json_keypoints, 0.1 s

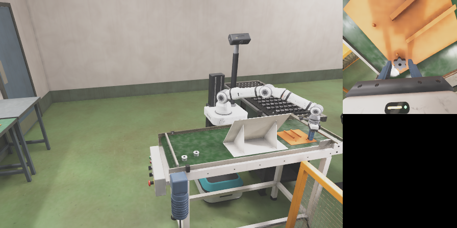R 660 446 30, 0 0 -100, -86 51 0, 45. Base. Camera 1935 -857 932, -90 17 -41, 20 98 -3
{"arm": {"points": [659.8, 445.1, 150.4, 688.3, 428.8, 30.5, 632.3, 462.5, 30.4]}, "base": [0.0, 0.0, 0.000]}

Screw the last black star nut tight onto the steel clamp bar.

{"arm": {"points": [660.2, 445.2, 150.6, 677.7, 435.7, 30.7, 643.9, 456.0, 30.6]}, "base": [0.1, 0.0, 0.000]}
